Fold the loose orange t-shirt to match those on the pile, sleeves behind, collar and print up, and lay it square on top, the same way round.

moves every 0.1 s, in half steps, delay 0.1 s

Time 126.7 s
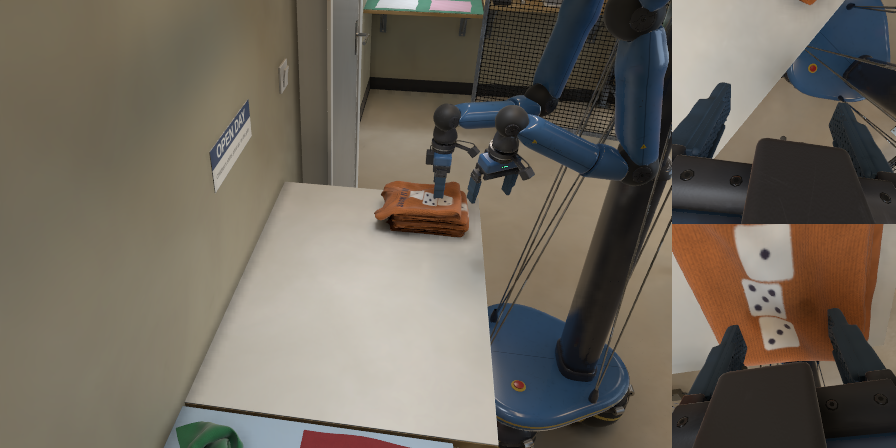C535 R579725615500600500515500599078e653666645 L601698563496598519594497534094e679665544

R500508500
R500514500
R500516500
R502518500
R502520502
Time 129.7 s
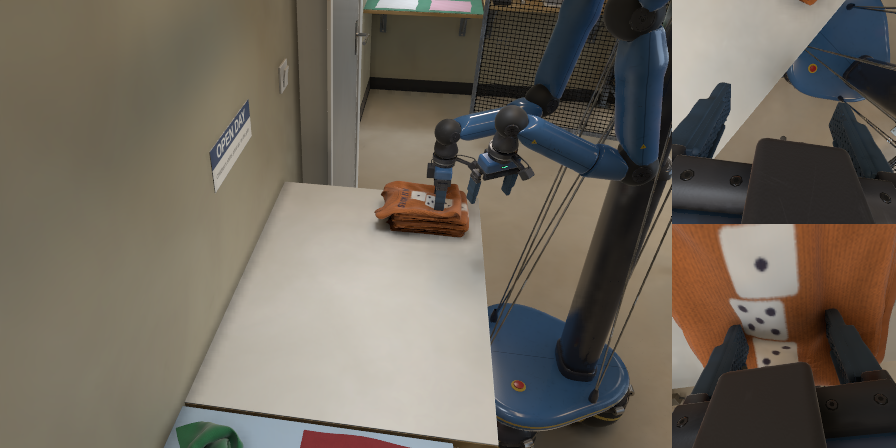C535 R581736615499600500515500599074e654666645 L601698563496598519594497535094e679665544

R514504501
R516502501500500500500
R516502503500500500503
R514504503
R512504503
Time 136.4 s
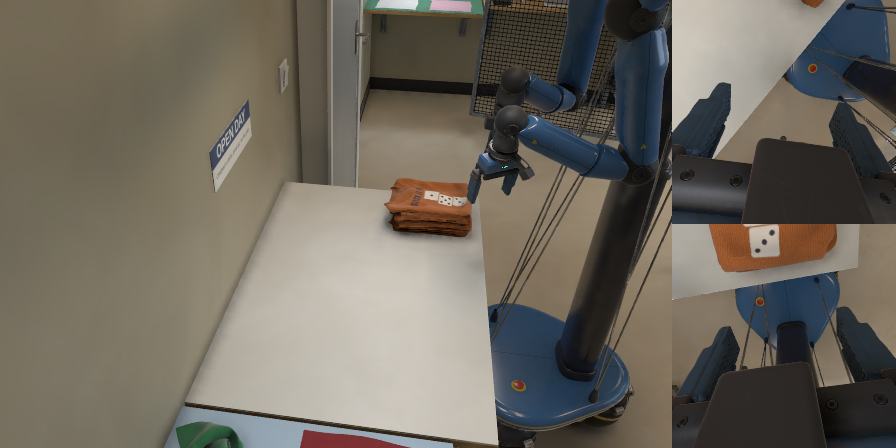C535 R614697613490599502514499599093e678668658 L601698563496598519594497535094e679665544

R500500500
hold
L498500500500502500500
L490500505500506502500
L477500509500510502500
L469502510498514502500
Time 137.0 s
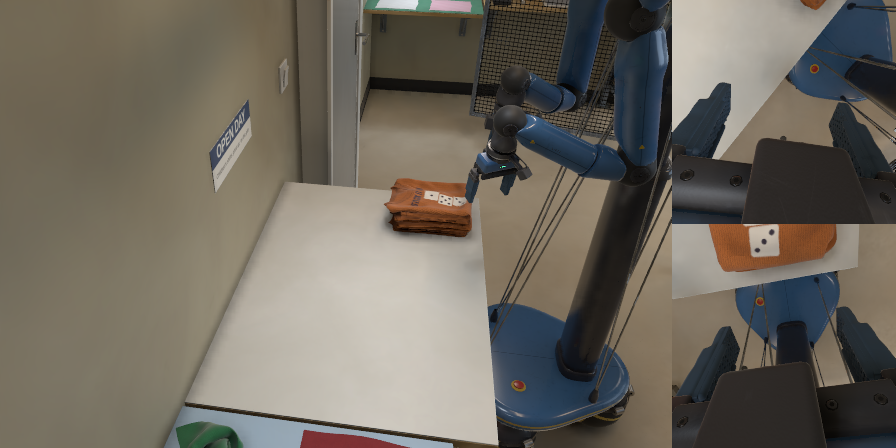C535 R614697613490599502514499599093e678668658 L599698564496598519595498532094e678665544

L465502512498516502500
L461504516498516502500
L457504515498518502500
L455502517498520504500
L453502517498522504500
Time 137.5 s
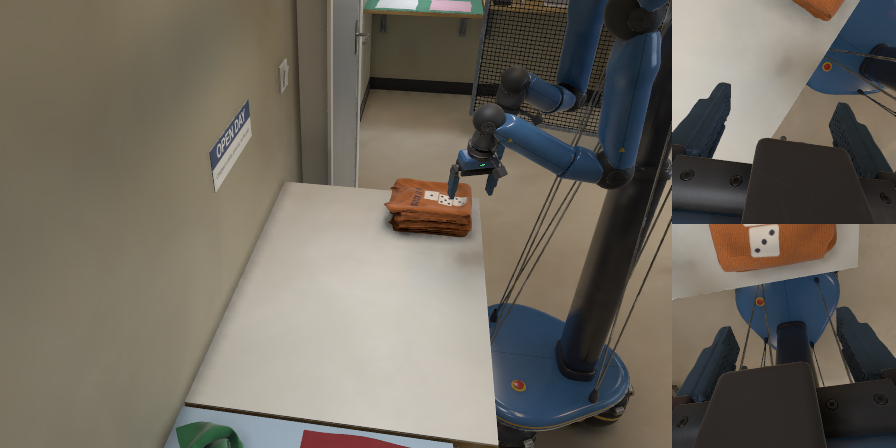C535 R614697613490599502514499599093e678668658 L588699567497598517599500516094e666668544

L449504519498522504500
L447504519498522504500
L445502521498524504500
L443502520498526504500
L443504520498526504500
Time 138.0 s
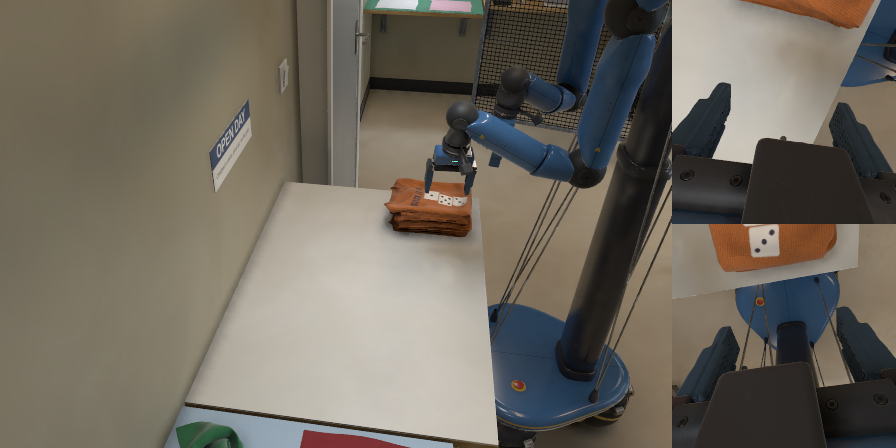C535 R614697613490599502514499599093e678668658 L574700573498599516600503493094e650668547

L440504522498526506500
L440504522498526506500
L441504520498526504500
L443504520498526504500
L443504520498526506500
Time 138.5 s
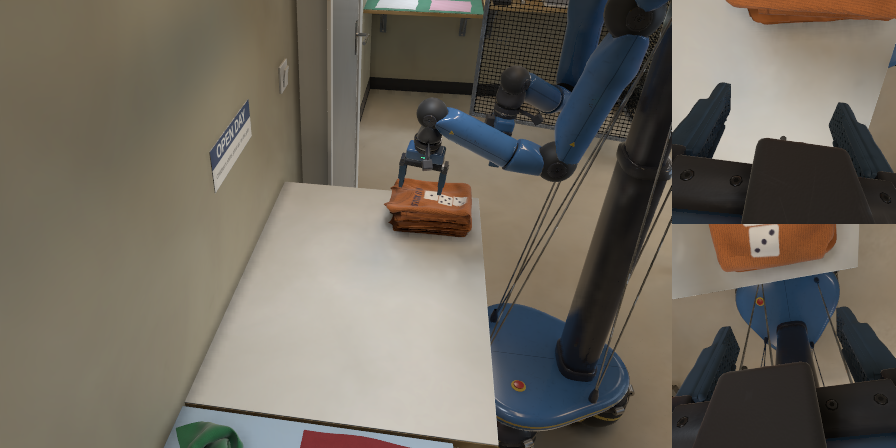C535 R614697613490599502514499599093e678668658 L557702579498599514594506468094e634666551

L445502521498524506500
L445502521498524504500
L449502519498522504500
L451502517498522504500
L455502517498520504500
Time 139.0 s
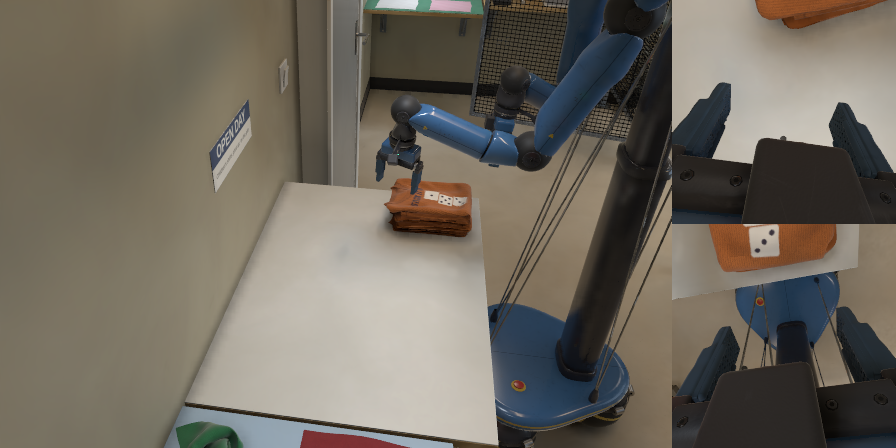C535 R614697613490599502514499599093e678668658 L542703585497599512584509447094e620662556

L457502515498518504500
L461502514498518504500
L463502514498516504500
L467502512498514504500
L473500510500512502500
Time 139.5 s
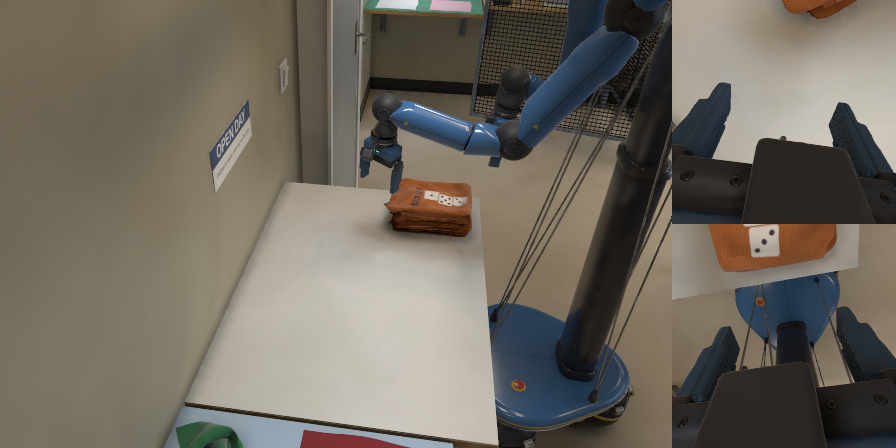C535 R614697613490599502514499599093e678668658 L531704589497599510573509433094e609656560

L486500505
hold
L500500500500500502500
L502498500
hold
